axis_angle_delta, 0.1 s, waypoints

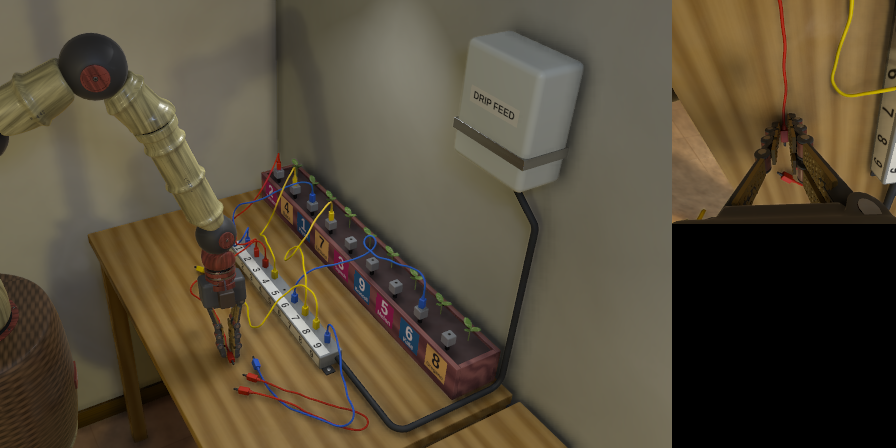R 523 -33 22, 1 -14 -99, 100 6 0, 12. Base. Camera 344 -1210 1141, 28 78 -56, 95 -31 3

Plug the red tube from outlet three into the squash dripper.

position: -0.2 0.1 -0.1; rotation: -0.32 0.93 0.20 0.5; gripper: 0.0
base: 0.0 0.0 0.0
